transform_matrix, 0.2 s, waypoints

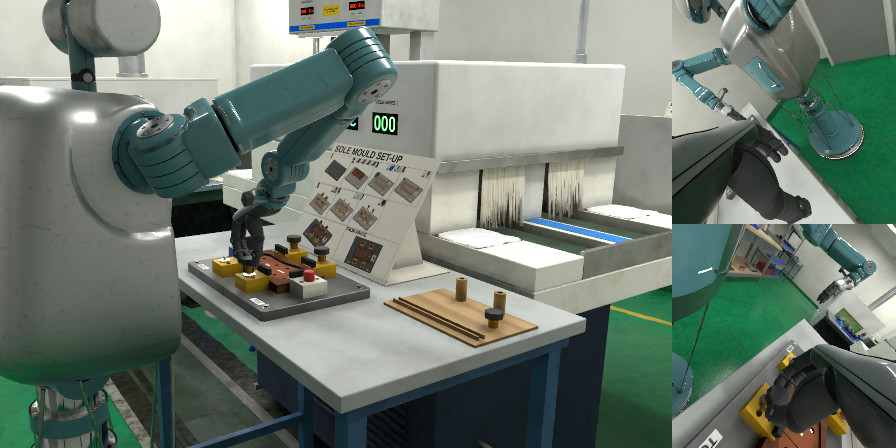R 363 -60 86, 0 0 -100, 15 99 0, 23, tips 16 28 124, 24 67 125, 7 66 125. L 419 423 152, 0 0 -100, 43 90 0, 64, tips 15 -7 124, 21 -87 126, 4 -86 125. Base. Camera -454 -997 442, 74 64 -23, 66 -75 1
right matrix: -0.989 0.151 0.000 0.363 0.151 0.989 -0.002 -0.060 0.000 -0.002 -1.000 0.086; gripper: 0.023; thumb: 0.016 0.028 0.124; index: 0.024 0.067 0.125; middle: 0.007 0.066 0.125
left matrix: -0.903 0.431 -0.003 0.419 0.431 0.903 0.002 0.423 0.004 0.000 -1.000 0.152; gripper: 0.064; thumb: 0.015 -0.007 0.124; index: 0.021 -0.087 0.126; middle: 0.004 -0.086 0.125
base: 0.000 0.000 0.000

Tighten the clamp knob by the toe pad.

right matrix: -0.927 0.375 -0.001 0.362 0.375 0.927 -0.001 -0.061 0.000 -0.002 -1.000 0.087; gripper: 0.009; thumb: 0.017 0.046 0.119; index: 0.022 0.056 0.123; middle: 0.006 0.057 0.122
left matrix: -0.905 0.426 -0.002 0.419 0.426 0.905 0.002 0.423 0.003 0.001 -1.000 0.152; gripper: 0.065
base: 0.000 0.001 0.000
